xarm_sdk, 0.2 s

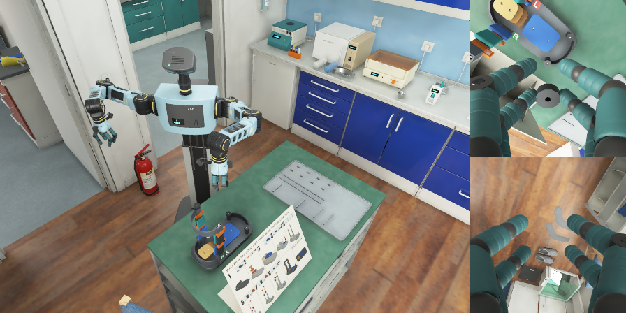R 253 -401 293, 0 0 -100, 26 97 0, 37, tips 19 -27 132, 19 27 131, -19 27 131, -19 -27 131. L 572 247 379, 0 0 -100, -100 -1 0, 20, tips 19 18 131, 19 -18 131, -19 -18 131, -19 19 131. Base. Camera 1435 394 1314, -74 -8 -67, -10 100 -1
right.set_servo_cartesian([253.3, -401.2, 293.0, 179.9, 0.0, 165.1])
right.set_gripper_position(282)
right.move_thumb(18.6, -26.6, 131.5)
right.move_index(18.6, 26.6, 130.9)
right.move_middle(-18.6, 26.7, 131.2)
right.move_ring(-18.6, -26.8, 131.3)
left.set_servo_cartesian([572.4, 247.3, 378.8, 179.9, 0.1, -89.2])
left.set_gripper_position(154)
left.move_thumb(18.5, 18.1, 131.1)
left.move_index(18.6, -18.3, 131.1)
left.move_middle(-18.6, -18.2, 131.0)
left.move_ring(-18.6, 19.1, 131.3)
base.move(0.0, 0.0, 0.0)

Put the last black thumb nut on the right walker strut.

right.set_servo_cartesian([252.7, -401.2, 293.2, 179.9, 0.1, 165.1])
right.set_gripper_position(283)
right.move_index(18.6, 26.7, 130.8)
right.move_middle(-18.6, 26.8, 131.2)
right.move_ring(-18.6, -26.8, 131.2)
left.set_servo_cartesian([571.8, 247.4, 379.1, 179.9, 0.0, -89.2])
left.set_gripper_position(157)
left.move_thumb(18.5, 18.7, 131.3)
left.move_index(18.6, -18.6, 131.1)
left.move_middle(-18.6, 5.1, 120.3)
left.move_ring(-18.6, -1.7, 123.0)
base.move(13.4, -6.6, 0.6)
